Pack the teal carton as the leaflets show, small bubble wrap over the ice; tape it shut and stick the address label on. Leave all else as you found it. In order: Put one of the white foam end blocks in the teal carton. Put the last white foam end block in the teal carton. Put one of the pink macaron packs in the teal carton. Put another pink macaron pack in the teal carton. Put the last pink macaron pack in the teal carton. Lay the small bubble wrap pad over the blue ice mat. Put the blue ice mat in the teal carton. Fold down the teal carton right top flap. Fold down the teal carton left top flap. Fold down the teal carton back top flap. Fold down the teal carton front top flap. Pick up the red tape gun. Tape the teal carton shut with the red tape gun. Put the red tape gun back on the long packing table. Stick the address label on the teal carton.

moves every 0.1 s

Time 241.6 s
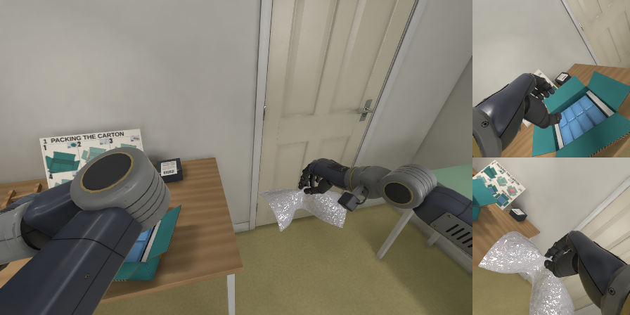C534 R550596354478591535452459578000t517540624i522556627m503553626r488547622l472549610e620574253 L403595324506591542486542410045t515483624i521423625m504423625r487423621l472421610e461545295 E489533

B491550465
B490556462
B489560460
B488564457
B487566455
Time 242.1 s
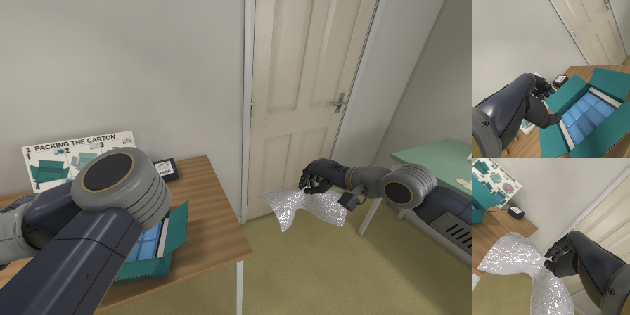C533 R550596354478591535452458578000t516540624i522556627m503553626r488547622l472549610e619574252 L403595324506591542486542410045t515483624i521423625m504423625r487423621l472421610e461545295 E489533

B487569453
B487570453
B488570453
B488569453
B488569453
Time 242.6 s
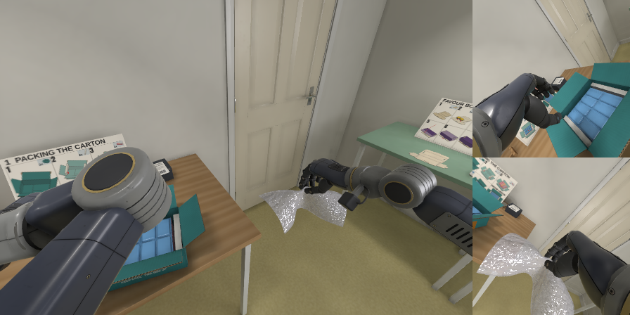C533 R550596354478591536452458578000t516540624i522556627m503553626r488547622l472549610e619574253 L403595325506591542486542410045t515483624i521423625m504423625r487423621l472421610e462545295 E489533

B488567455
B488563457
B488559460
B489555463
B491550466
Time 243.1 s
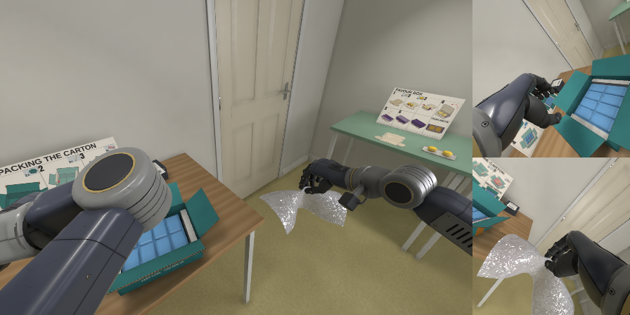C533 R551596354479591536452458578000t515540624i522556627m503554626r488547622l472549610e623574256 L404595325506591542486542410045t515483624i521423625m504423625r487423621l472421610e464545296 E489533

B492544470
B492538474
B493531479
B495524483
B497517488
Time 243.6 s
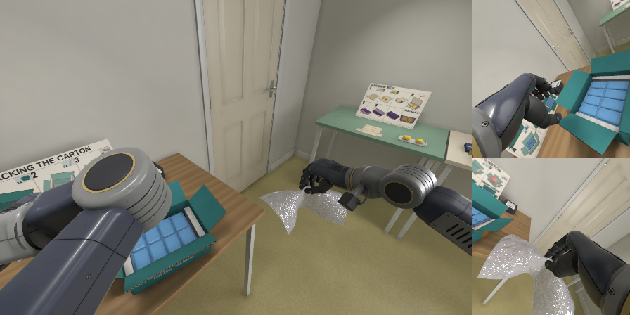C533 R551596354479591536452458578000t515540624i522555627m503554626r488547622l472549610e623574256 L404595325507591542486542410045t515483624i521423625m504423625r487423621l472421610e465545296 E489533

B498509494
hold
Ri498484494
hold
hold
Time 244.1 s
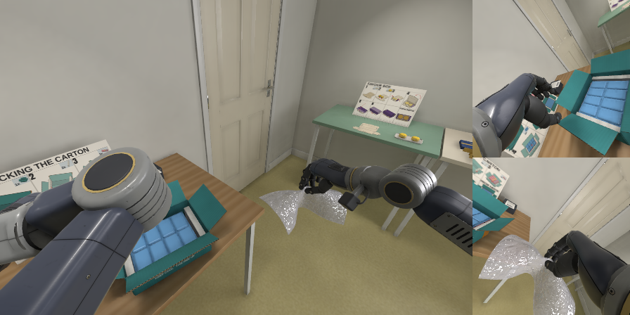C533 R550596354478591535453459578000t515540624i523555627m503554626r488547622l472549610e622574256 L403595324506591542486542410045t515483624i521423625m504423625r487423621l472421610e463545295 E489533

Rt502520492
Rm501492496
hold
hold
R488499499499500499500
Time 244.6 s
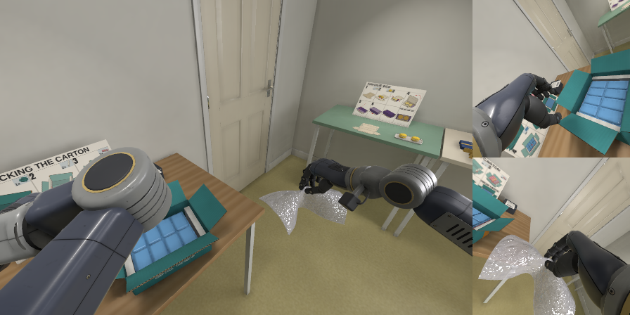C533 R550596354479591535452459578000t515540624i523555627m503554626r488547622l472549610e622574256 L404595324506591542486542410045t515483624i521423625m504423625r487423621l472421610e464545296 E489533

R475499500498500498500
R462499501496499497500
R453498502495499497500e487481547
R448498502496500497500e482481551
R447499502496500497500e474484554
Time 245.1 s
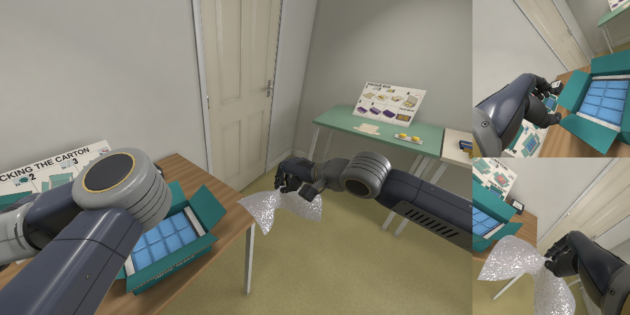C533 R530596355483594529450467580000t515539624i523555627m503553626r488547622l472549610e617566276 L403595324506591542486542410045t515483624i521423625m504423625r487423621l472421610e464545296 E489533

R447499501496499497500e470488552
R447498501497499497500e466488549
R447498501497500498500e460487546
R447498501496500498500e455488543
R447499501496499497500e454490538
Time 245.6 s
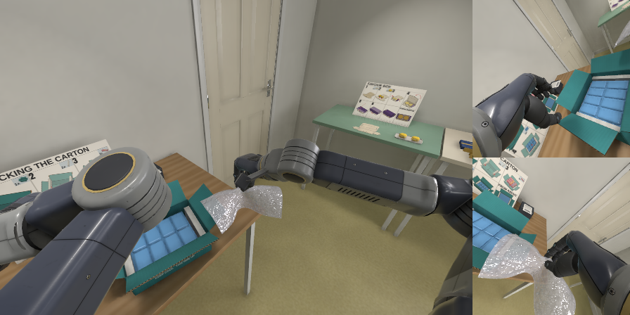C533 R502596356487597521448476582000t515539624i523555627m503553626r488547622l472549610e598559302 L404595324506591542486542410045t515483624i521423625m504423625r487423621l472421610e464545295 E489533

R447499501497499497500e452490533
R447499501497499498500i497484494e448494529
R448498501496499498500e447494524
R448500501496500498500e447495519
R448501501497500498500e444498515
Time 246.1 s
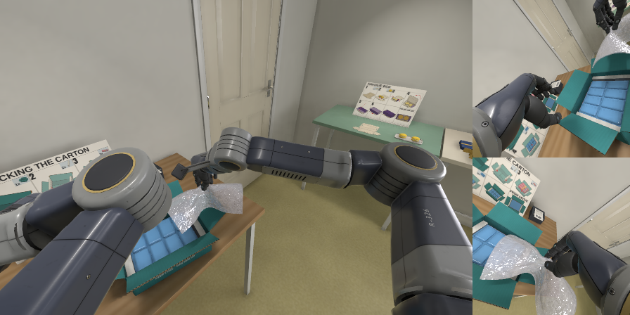C533 R473596357492599513446485583000t515539624i522554627m503553626r488547622l472549610e570554317 L404595324506591542486542410045t515483624i521423625m504423625r487423621l472421610e464545295 E489533

R448505502497499497500t502522491e444503511
R449510502497499498500e444505507
R452517501497500498500e448507502
R455521501497499498500e448511499
R459525501497499498500e454515495
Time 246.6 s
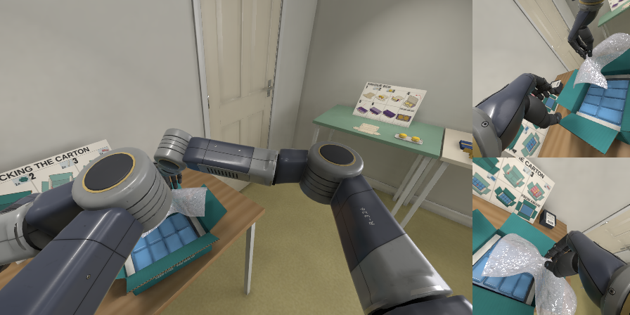C534 R449602359496600506444493583000t515539624i522554627m503553626r488547622l472549610e541557320 L404595324506591542486542410045t515483624i521423625m504423625r487423621l472421610e464545295 E489533

R464526501498500499500e459516493
R474523501499500499500e469514493
R484515501499500500500
R494509500
hold
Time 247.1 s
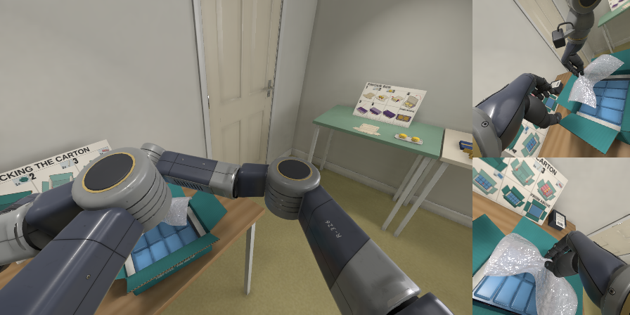C533 R434614359499600502444498583000t515539624i522554627m503553626r488547622l472549610e526563317 L404595324507591542486542410045t515483624i521423625m504423625r487423621l472421610e465545295 E489533

hold
hold
hold
hold
R502499499
hold
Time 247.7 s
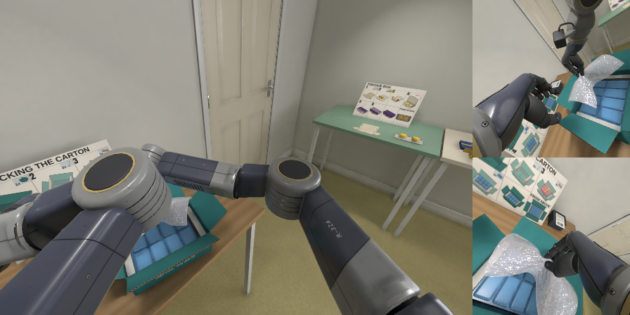C534 R434614360498600502444497583000t515539624i522554627m503553626r488547622l472549610e526563317 L404595324507591542486542410045t515483624i521423625m504423625r487423621l472421610e464545295 E489533

hold
R502499499
hold
R501499499
R501505499
R501516499
R502529498
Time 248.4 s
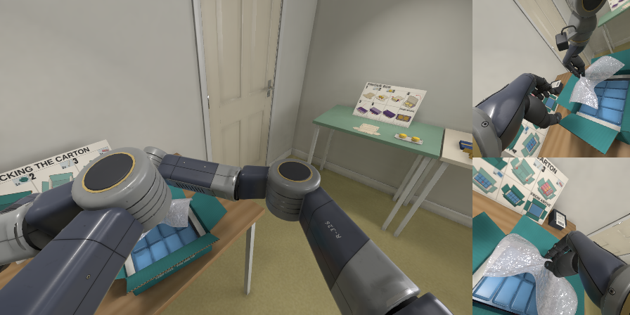C533 R434617360498600502444497583000t515539624i522554627m503553626r488547622l472549610e527565317 L404595324507591542486542410045t515483624i521423625m504423625r487423621l472421610e464545295 E489533

R502539498
R503545498e500522498
R503545497500499500500e497519498
R504538495
R506528492
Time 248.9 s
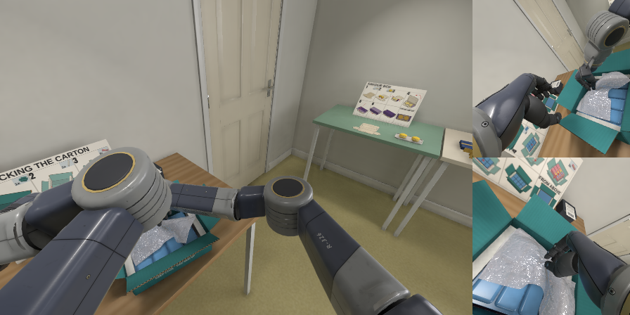C534 R435639358499600502443498582000t515538624i522554627m503553626r488547622l472549610e527575316 L404595324506591542486542410045t515483624i521423625m504423625r487423621l472421610e464545295 E489533

R507520491
R507515492
R505510494t502518493i498488495m501496497r499504501l499503501
R503505496t501499499i499507500m501510500r499515502l497515502
Rt500478501i500522500m501523501r498531501l499530501
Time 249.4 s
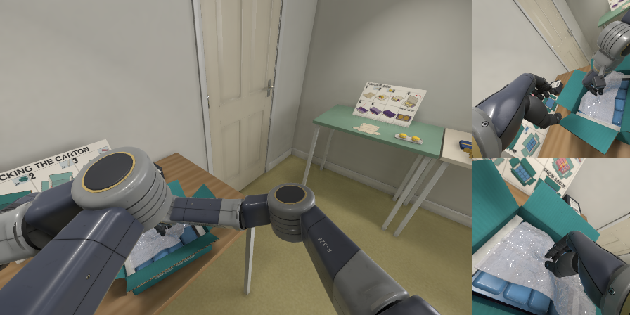C533 R437646355498600502443497582002t514539624i521556627m503556625r487552623l471554611e529579316 L404595324507591542486542410045t515483624i521423625m504423625r487423621l472421610e464545295 E489533

Rt501470501i500524500m501526500r499528500l501531499
Rt500474500i500520498r501517499l503521498
Rt500484499i500512499m500514499r502511498l502510498
Rt500493499i500506499m500506500
Rt500499500m500502500
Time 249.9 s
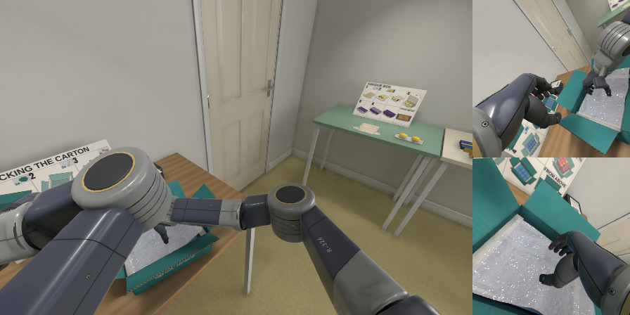C534 R437647355498600502443498582062t515507624i521584626m504585625r488584622l472586609e529579316 L404595324507591542486542410045t515483624i521423625m504423625r487423621l472421610e464545295 E489533

hold
Rt500502500
hold
Rt500501500
hold
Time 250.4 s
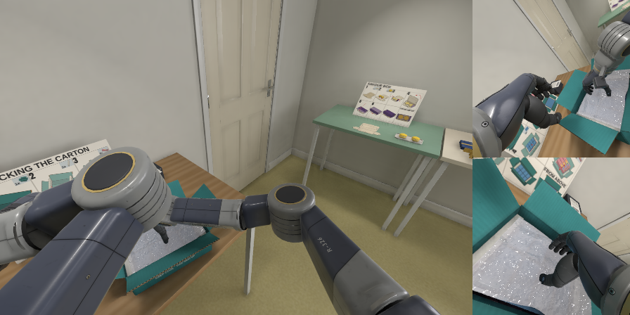C534 R437646355498600502443498582061t515509624i521584625m504585625r488585621l472587609e529579316 L404595324507591542486542410045t515483624i521423625m504423625r487423621l472421610e464545295 E489533

hold
hold
hold
hold
hold
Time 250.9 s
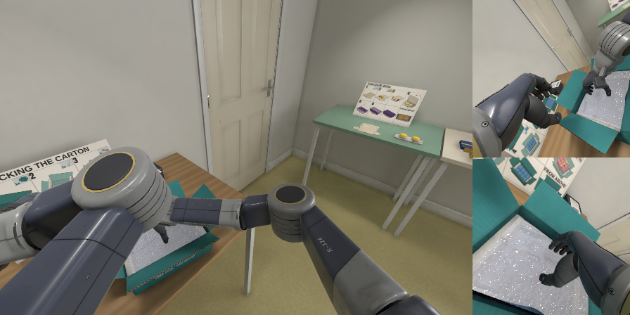C534 R437646355498600502443498582060t515509624i521584625m504585625r488585621l472587609e529579316 L404595324507591542486542410045t515483624i521423625m504423625r487423621l472421610e464545295 E489533

hold
hold
hold
hold
hold
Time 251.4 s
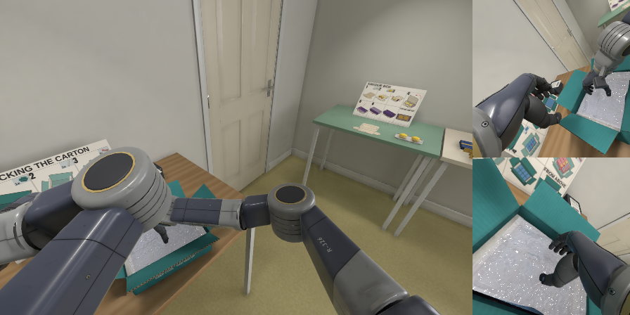C534 R437646355498600502443498582060t515509624i521584625m504585625r488585621l472587609e529579316 L404595324507591542486542410045t515483624i521423625m504423625r487423621l472421610e464545295 E489533

R501488499 L500503501499503501500t500508500i500492500m500492500r500492500l500492500
R501475499 L499507504497507502500t500516500i500484500m500484500r500484500l500486498
R501462500e502479504 L497512507494511503500t500523500i500478500m500477500r500481500l500482495
R502454500t500505500i500496500m500496500r500496500l500496500 L496515509493514504500t500522499i499482500m500479500r500482500l500484493
R507452501500496500500t500512500i500488500m500488500r500488500l500488500 L496516510493515505500
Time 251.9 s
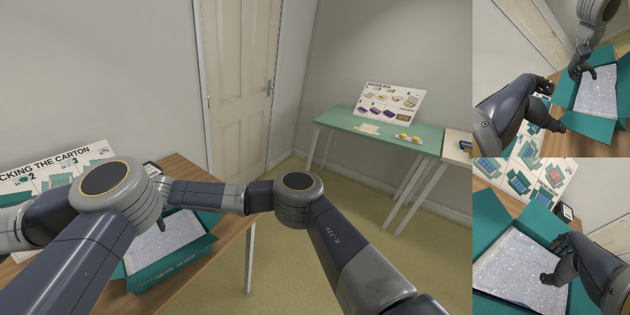C534 R437632355498600502443497582058t515510624i521583625m504584625r488584621l472585609e531571318 L402600327509594534471535411092t515507624i521400625m504399626r487402622l472401605e460550298 E489533

R514457503500492500500t500512500i500488500m500488500r500488500l500489500 L496516510493515505500i500494499r500493500l500495497e487514505
R523473507500488499500t500511500i500489500m500489500r500489500l500490500 L497516511493515505500r500495500e485506503
R529489509500484499500t500502500i500498500m500499500 L498516511493516505500e484502502
R531498509499482500500t501509498i500495499m500497499 L497516511493516505500e485505502
R531500510499482500500t500499500i500499500m500499500 L497516511493515505500
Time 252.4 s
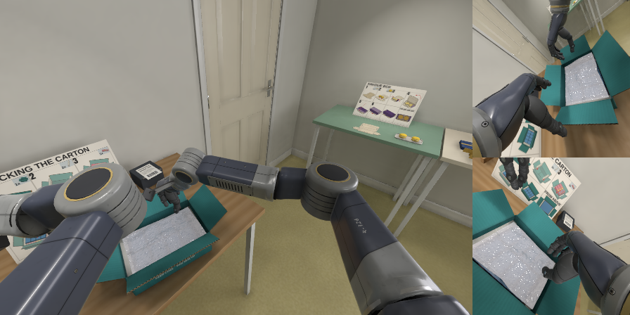C534 R451620360499600501423498564029t516526623i521569625m504571625r488569621l472571610e546568320 L400611333507598516440517422096t515512623i521396625m504394625r487393622l473398604e452554299 E489533

R530501509500482500500t500506499i500495499m500496499 L497517510493515505500
R530500509500482500500t499499501i500500501m500498500e525510498 L496516510493515504500
R531500509500482499500t500505500i500497500e519510498 L496516509493515504500
R531500510500482499500t500498500i500501500m500501500e516511497 L497515509494513504500
R530501509499482499500t500498500m500500501e512509497 L499511507496510504500
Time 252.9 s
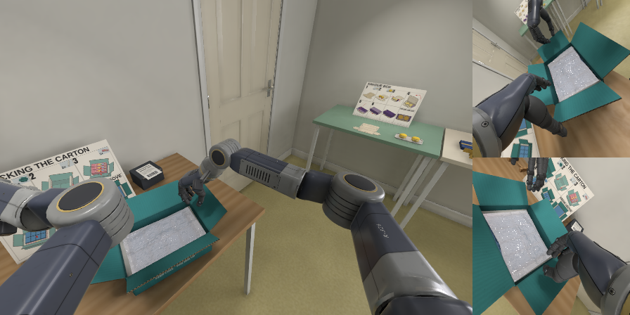C534 R467620365499600501406499535025t515527624i521567625m504569625r488569621l472571610e559574319 L398620339502600502421502439096t515512623i521396625m504394625r487393622l473398604e444562300 E489533

R530500509499482499500 L499507504497507503500
R531500509500482500500 L500503501499504501500
R530500509500482500500m500500499 L500500499500501500500
R529500509500483499500 L501499499
R526500508500484499500
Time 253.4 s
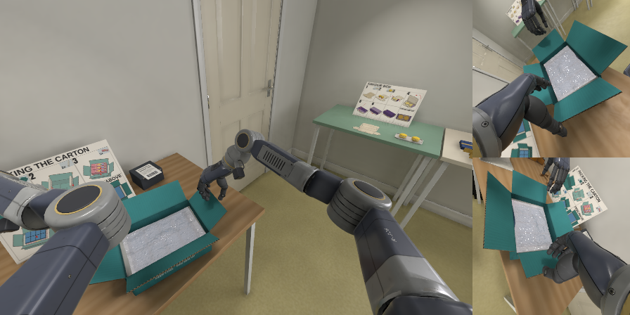C534 R483621371499600500400499503028t515525624i521568625m504568625r488569621l472571610e563577318 L397621339500600500418500443096t515512623i521396625m504394625r487393622l473398604e442564300 E489533

R520500506500488499500
R513499504500492499500
R507499501500496500500
R503499499
hold
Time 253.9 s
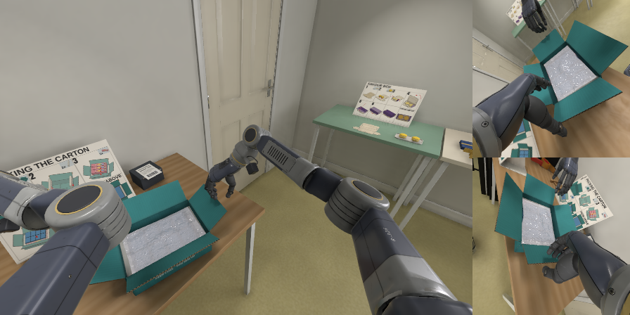C534 R488621373499600500400499492028t515525624i521568625m504568625r488569621l472571610e561577318 L397621339500600500418500443096t515512623i521396625m504394625r487393622l473398604e443564300 E489533

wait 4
L501499499
R500499498
hold
hold
R500500499
R500506499 L500505499
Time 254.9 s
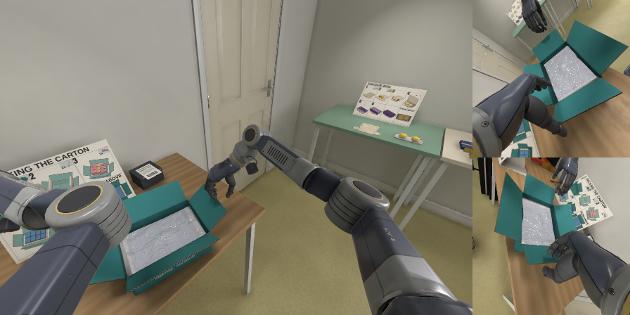C534 R488621373500600500400500492028t515525624i521568625m504568625r488569621l472571610e561577318 L397621339500600500418500443096t515512623i521396625m504394625r487393622l473398604e443564300 E489533

R500516498e497505500 L501515499
R499525497 L503525501
R496529495 L506529504
R490520491 L511520506
R484501487 L516501509e508498501
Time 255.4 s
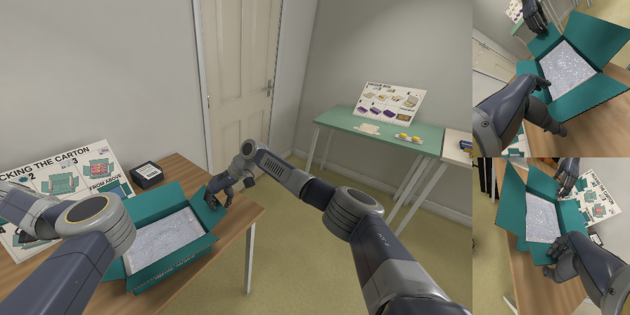C534 R486632371500600500400500492029t515525624i521568625m504568625r488569621l472571610e561582317 L400633341500600500418500443096t515513623i521396625m504394625r487393622l473398604e444570300 E489533

R481488484m500501500r500497500l500497500 L518487511e511490501
R479483483t501507499i500498500m500499500r500499500l500495500e494490503 L520483512t500496502e512490499
R478484484t502512498i500496499m500498500r500499500e492489503 L521484513t501493503
R477488483t502516497i499494499m500497500r500499500 L523488515t501491504
R477493483t500498501i500502501m500501501r500501500l500504500 L523492515t501489504
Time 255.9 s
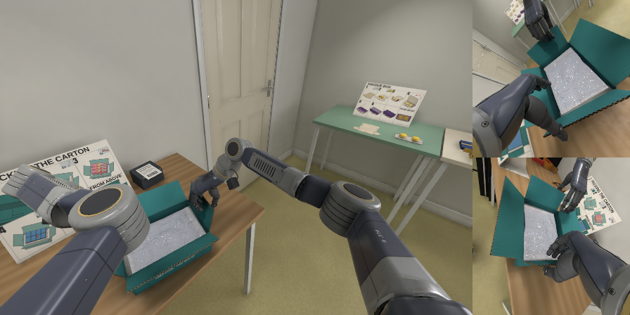C533 R475626364500600500400500492023t515528624i521565624m504567625r488568621l472567610e558579319 L408626347499600500418499443096t514518621i521396625m504394625r487393622l473398604e451565300 E489533

R475497483i500504501l500503500 L524495516t501488504
R475502482t501495501m500502500l500503499 L524500516t501489504
R476508482l500501499 L523503515t501493502e510499499
R479513483 L523506513t500496501
R482518485t502501500 L521509513
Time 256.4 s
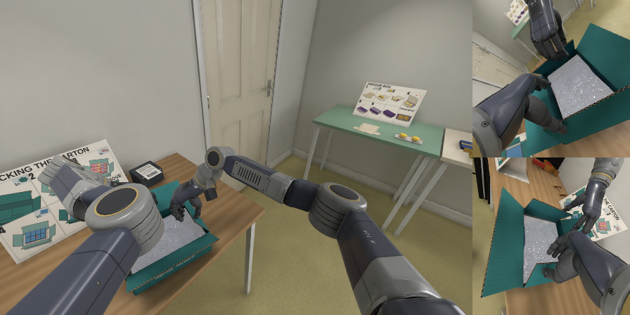C534 R461628354500600500400500492031t514523625i521568625m504569625r488568621l473571609e552581318 L422626357500600500418499443096t516509624i521396625m504394625r487393622l473398603e458565299 E489533

R485522487t502502499 L520513512t500498501
R488526490t503502499e489510498 L518516511t500498501
R492527493t503503499 L516520510t500497501
R496524496t504504500 L513523508
R498517497 L510523506
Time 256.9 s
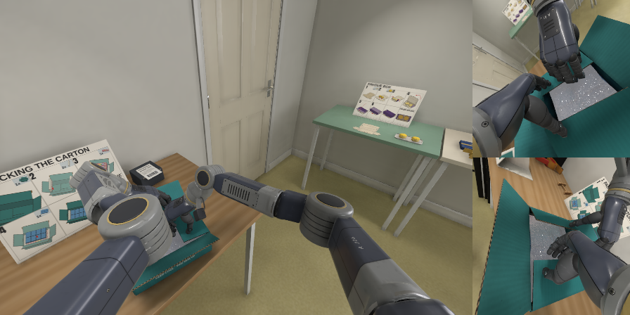C533 R455640350500600500400500492030t514523624i521568625m504569625r488570622l473571609e548586317 L431636363500600499418499443096t515513623i521396625m504394625r487393622l473397603e460570299 E489533

R500508498t503504500 L507521503
Rt502503500 L504515501
Lt500494502
hold
Rt500501500 L500500499
R500500500t499500500 Lm500499500
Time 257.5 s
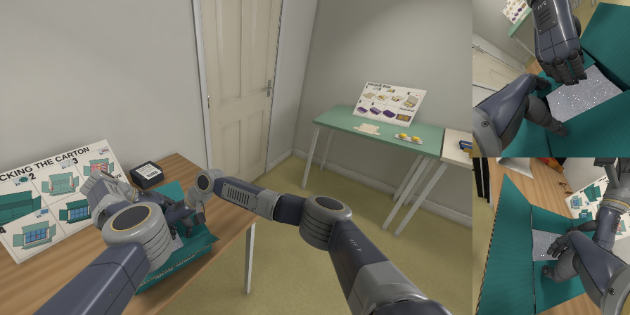C533 R455642350500600500400500492027t517527624i521568625m504569625r488569621l473571609e548587317 L433642364500600500418499443096t515512623i521396625m504394625r487393622l473397603e460574298 E489533

hold
Rt499499500
R501493499t498499500
R501481499
R506471491 Lm500499500
R514466479e525485503 Lt500497501
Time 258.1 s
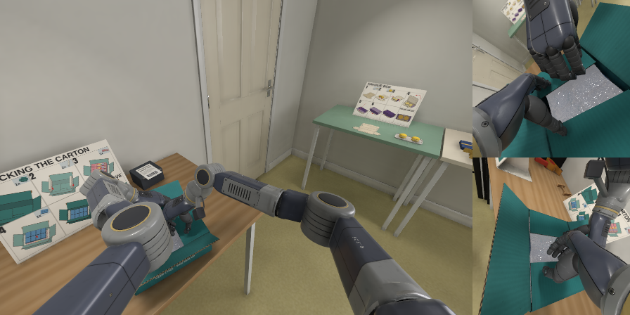C534 R455637349500600500400500492027t515526624i521568625m504569625r488569621l473571609e550585318 L433642364500600500418500443096t515511623i521396625m504394625r487393622l473397603e460574298 E489533

R522469469501502500500t500504500i500495500m500495500r500495500l500495501e536486501
R526476463502506502500e544492496 Le496498501
R526486463504510504500t500504500i500495500m500495500r500495500l500495500e545497492 Lt500498501
R522495468505514506500t500504500i500495500m500495500r500495500l500495500e541501489
R519501472505515507500t500504500m500496500l500496500e536505487
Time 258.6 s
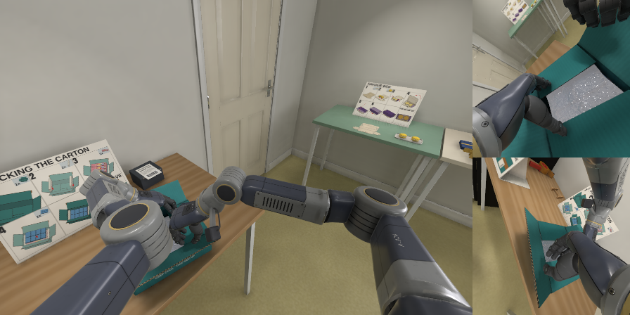C533 R467624331494600507400494507017t515531624i521562625m504562625r488562622l473565609e572580315 L433642364500600500418500443096t515511623i521396625m504394625r487393622l473397603e459573299 E489533

R517502473506515507500t500504500
R517502472506516507500t500505499i500497499 Lt500498501
R517502472506516508500t500501500i500499500
R516508475506515507500
R514518479505513506500i500501500
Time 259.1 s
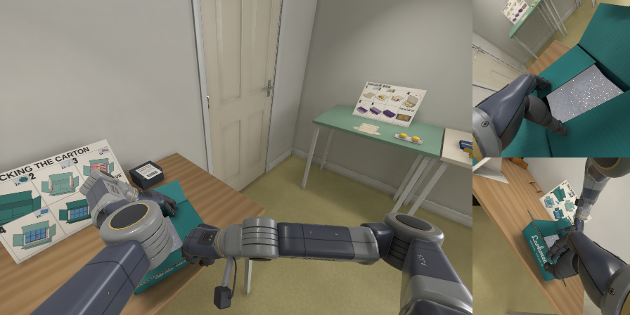C533 R475626318485597520407479531009t515535624i521558625m504560625r488560621l473562609e586592305 L433641364500600500418500443096t515512623i521396625m504394625r487393622l473397603e459573299 E489533

R508527486503509504500i500501500
R503534494 Lt501498500m500499499
R497528504
R490511514 Lt501499500
R486493519501500500500e487489517
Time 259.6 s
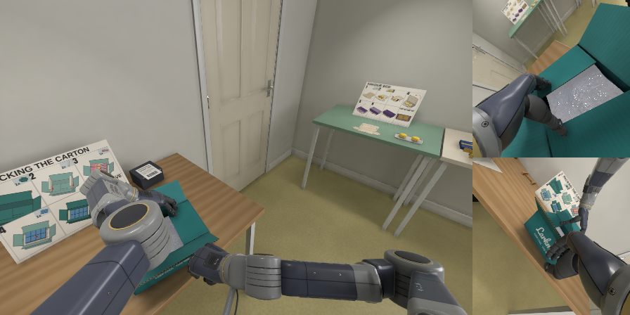C533 R476639317483595525412473540010t515534624i521559625m504560625r488560621l473562609e586605297 L433641364500600500418500443096t515512622i521396625m504394624r487393622l472397603e459573299 E489533

R487480518
R487475519 Lm500499501
R486475520 Lt500502499
R484478522r499502501 Lt500503498m501499501
R483483524r499503501 Lt500504498
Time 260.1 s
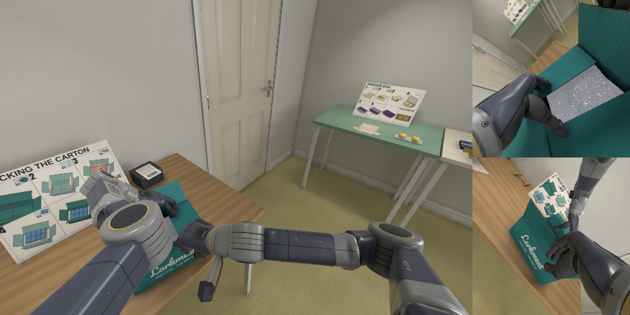C533 R469628328483595526412473540010t515534624i521559625m504560625r488558621l473562609e579595307 L433642364500600500418500443096t515513622i521396625m504394625r487393622l472397603e459573299 E489533

R481489525e482484515
R481496526e482489512
R481504526r499504501e482494509
R482512525e482499506 Lt499501500
R484519522r500503501e484503504
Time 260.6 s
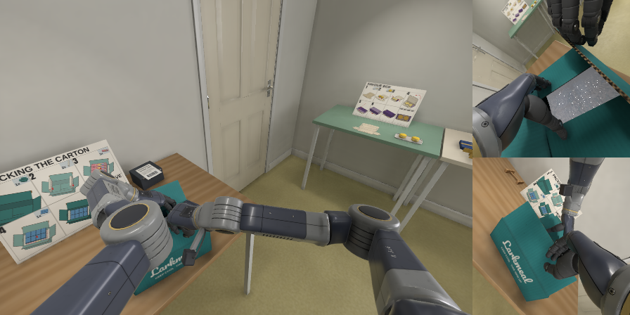C533 R460627341483595526412473540010t515534624i521559625m504560625r487560622l473562609e569590313 L433642364500600500418500443096t515516621i521396625m504393625r487393622l472397603e459573299 E489533

R487525518
R491526512 Lm499500500
R495526506 Lt500499501
R498521502 Lt501497502
Rr500499499 Lt501497502m500501500
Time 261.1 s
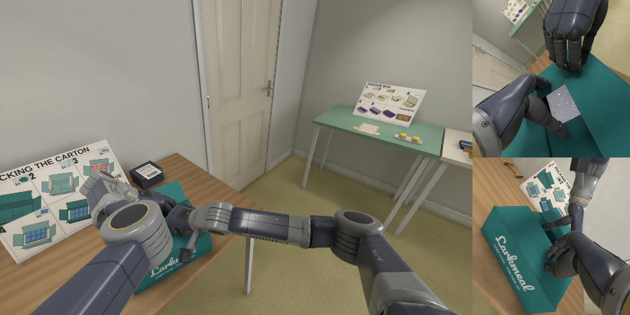C533 R455638348482595526412473540010t515535624i521560625m504559625r487562622l473562609e564594313 L433642364500600500418500443096t515515621i521396625m504393625r487393622l472397603e459573299 E489533

Rr500498499 L499501499
R500506499 Lt500499500
Rt501497501
Lm500502500
L499498499
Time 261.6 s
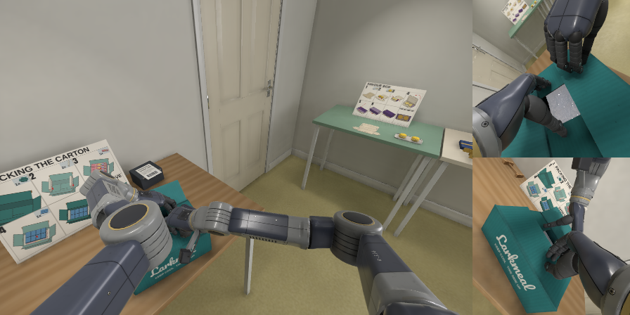C533 R455639349482595526412473540009t514536624i521560625m504560625r487560621l473562609e564595313 L433642364500600500418500443096t515513623i521396625m504392625r487393622l472397603e459573299 E489533

L499487499
Rt501496502 L497474500m500503501
L491464501m500500501e495482502
Rt502495502 L481461502m500499500e483479504
L467465505
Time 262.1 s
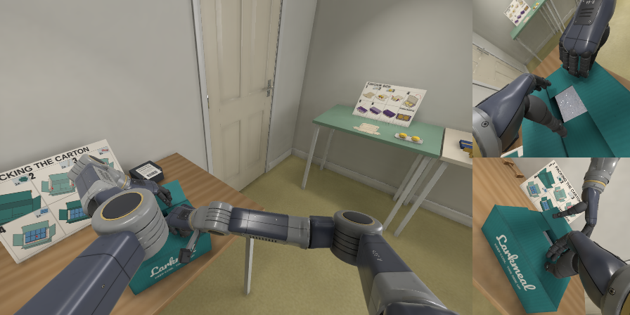C533 R454638349482595526412473540008t515536624i521560625m504560625r487560621l473562609e564594313 L428628365500600500418500443096t515512623i521396625m504394626r487393622l472397603e457566300 E489533

L456473507500499500500
Rt501494501 L457482505500494500500
L466488504500488500500
L479494503500484500500
Rt502495501 L488498502501482500500e507497500
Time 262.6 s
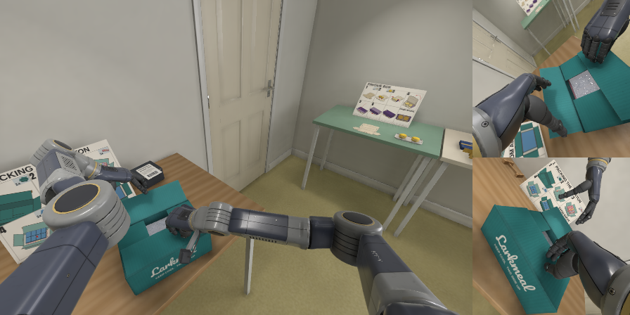C533 R455639349483595526412473540010t515535624i521560625m504560625r487560621l473562609e564595313 L410619368500600499428499431096t515512623i521396625m504393625r487393622l472397603e443563300 E489533

L492500501501481500500e513495500
L492500500500481500500e513499500
L491500501500481500500e511500500
L490501501500481501500
Rt502494502 L491501501500482501500
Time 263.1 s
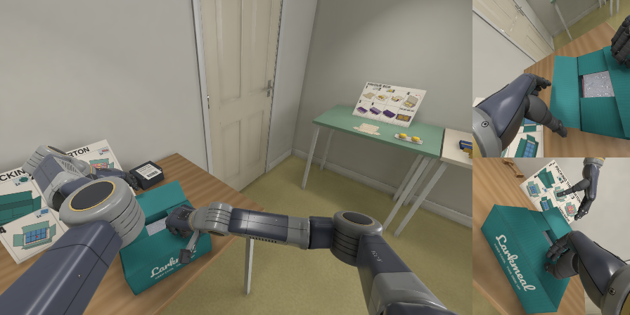C533 R455639349482595526412473540009t515535624i521560625m504560625r487560621l473562609e564595313 L405619369500600500453500411096t515512623i521396625m504393625r487393622l472397603e450562300 E489533

L491501500500482500500
Rt502493502 L491501500500481500500
L491502501500481500500
L492506501500482500500
L493513500500485501500e509506499
